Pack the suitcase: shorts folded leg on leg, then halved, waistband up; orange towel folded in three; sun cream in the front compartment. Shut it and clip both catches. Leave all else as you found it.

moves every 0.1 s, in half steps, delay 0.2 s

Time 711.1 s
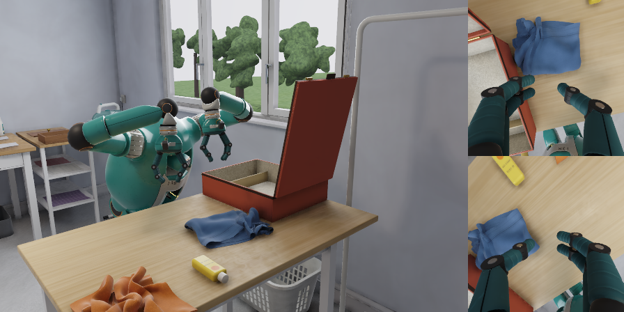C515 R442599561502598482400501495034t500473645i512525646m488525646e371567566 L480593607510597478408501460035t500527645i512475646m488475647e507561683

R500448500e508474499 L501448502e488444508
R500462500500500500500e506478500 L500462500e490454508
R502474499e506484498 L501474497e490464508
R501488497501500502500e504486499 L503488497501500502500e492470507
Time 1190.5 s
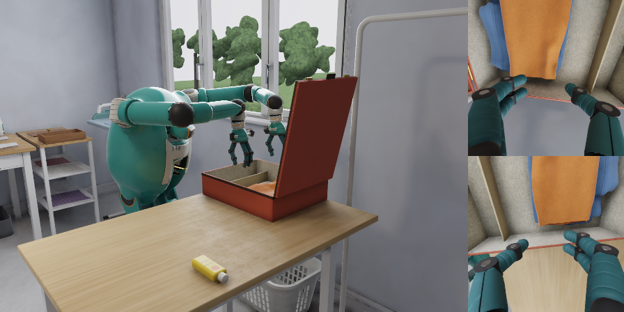C515 R505614648506600493565490424055t500463645i512536647m488535647e451555598 L547614682507599493433510573061t500540645i512462647m488462647e521551758

L500498500
hold
hold
hold
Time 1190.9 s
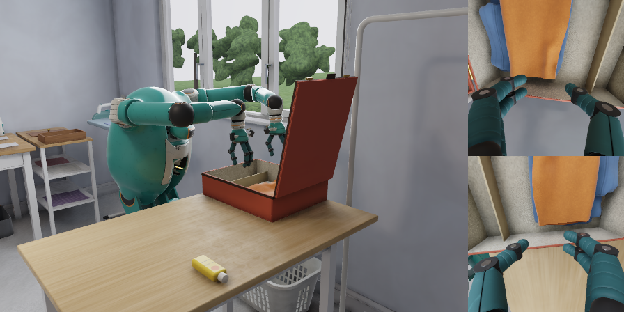C515 R505614648506600493565490425055t500463645i512536647m488535647e451555598 L547614682507599493433510573061t500540645i512462647m488462647e521551758

B499498501
B497494503
L500500498 B494487506
B491480509
B488475512
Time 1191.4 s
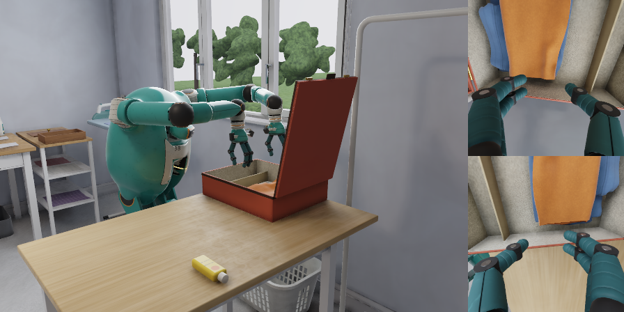C515 R503614647506600493566490426055t500463645i512536647m488535647e449555597 L545614681507599492432510572061t500540645i512462647m488462647e518551757

B486471514
B485468515
B485466516
B485466516
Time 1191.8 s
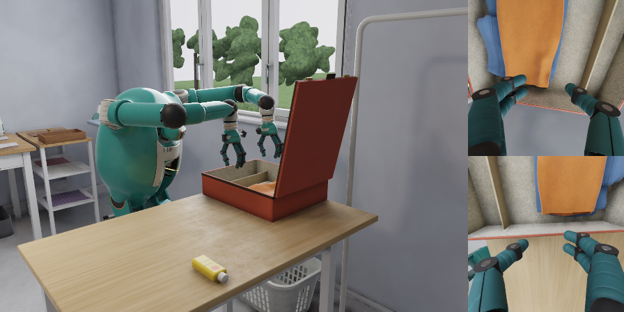C515 R494614643507600493569490428055t500463645i512536647m488535647e443555590 L535614679507599493429510570061t500540645i512462647m488462647e505551753

B486468515
B487471514
B489475512
B491481509
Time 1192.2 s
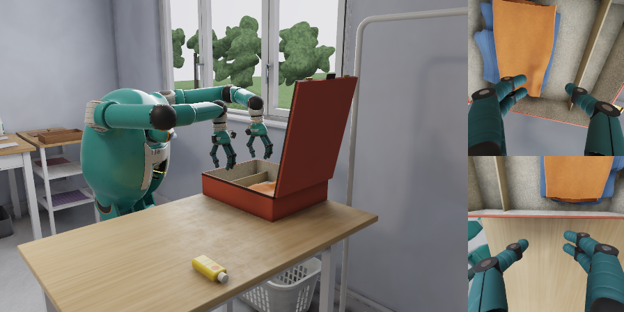C515 R483614637507600493573490432055t500463645i512536647m488535647e435555582 L522614675508599493426510566061t500540645i512462647m488462647e490551748

B493487506
B497493504
hold
hold
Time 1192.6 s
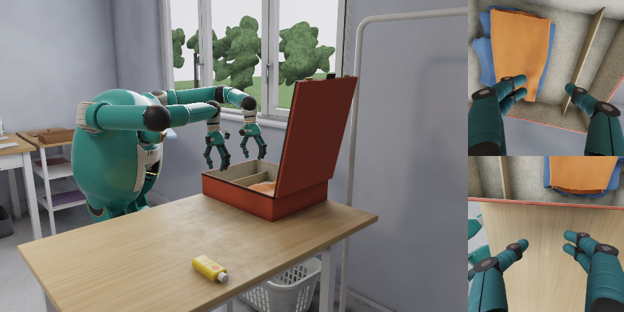C515 R480614635507600494574490433055t500463645i512536647m488535647e432555579 L518614673508599494425510565061t500540645i512462647m488462647e483551746

hold
hold
hold
hold
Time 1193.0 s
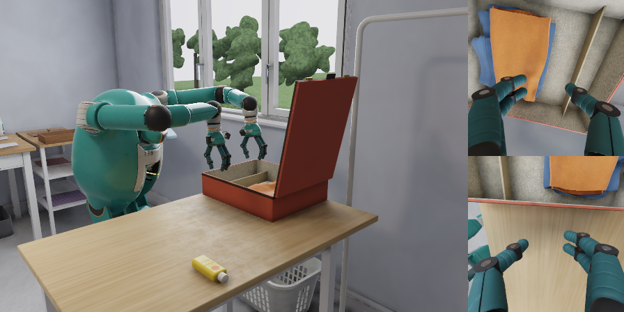C515 R480614635507600493574490433055t500463645i512536647m488535647e433555579 L518614674508599493424510565061t500540645i512462647m488462647e483551746

hold
R500498500 L500498500
R500496500 L500496500
R500496500e507504495 L500496500e506504503
R500498500e513512490 L500498500e511510507
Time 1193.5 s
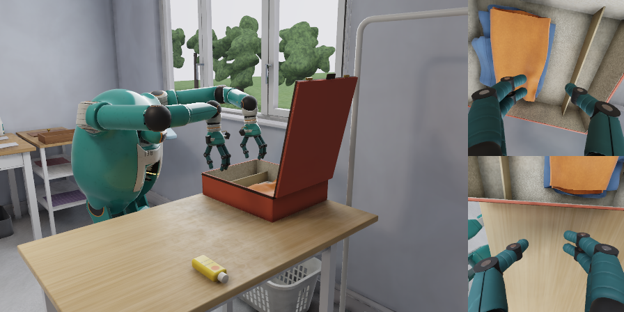C515 R480613635507600493574490433055t500463645i512536647m488535647e433555579 L519613674508599493425510565061t500540645i512462647m488462647e483551746

Re517520488 L500500500500500500500e515518508
Re517516488 Le513516509
R500496500e519522490 Le515522506
Re521526489 Le517526506
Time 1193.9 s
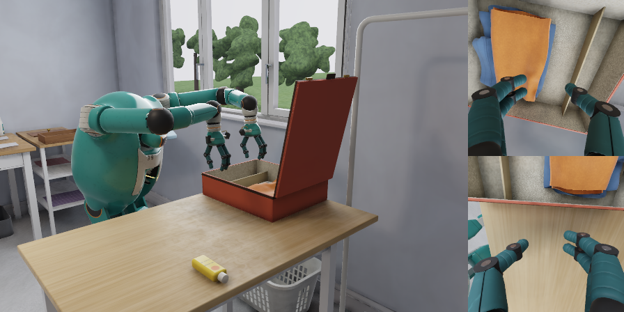C515 R481614635507600494574491433055t500463645i512536647m488535647e436559577 L519614674508599493425510565061t500540645i512462647m488462647e486554747

Re521528491 Le517528504
Re519528494 L498496498e514532502
Re518526496 Le512530501
R500498500e516528498 L498500500e512532499
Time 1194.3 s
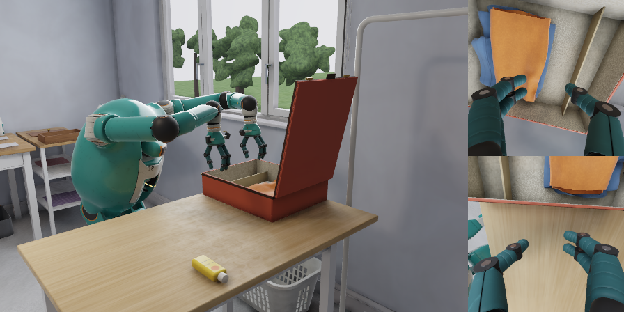C515 R481613635507600494574490433055t500463645i512536647m488535647e440565574 L518613673508599493425511565061t500540645i512462647m488462647e490561748

Re514528498 Le510532499
Re512526501 Le510532497
R500502500e512524503 L500500500e510532497
Re510522503 L500502500500500502500e507528495
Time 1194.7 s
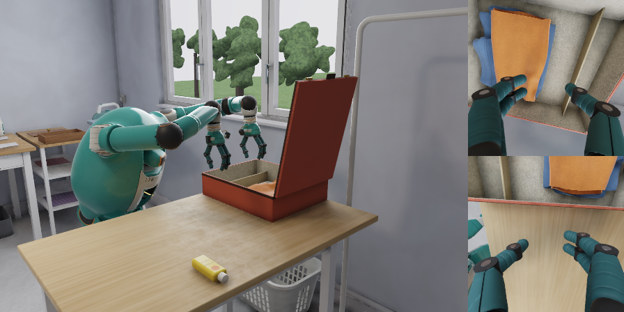C515 R480613635507600494574490433055t500463645i512536647m488535647e443571574 L518613674509599493425511565061t500540645i512462647m488462647e492568748

Re508522503 Le505524495
Re506516503 Le504520498
R500502500e504512504 Le504514496
R500504500e504510502 L500504500e504512496
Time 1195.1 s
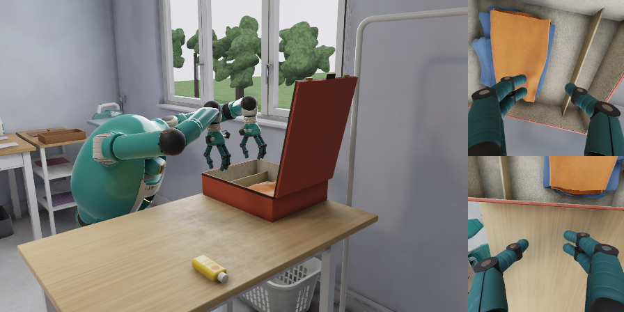C515 R480614635507600494574490433055t500463645i512536647m488535647e445576574 L518614674508599493424510565061t500540645i512462647m488462647e493573747

Re502508500
L500504500
hold
hold
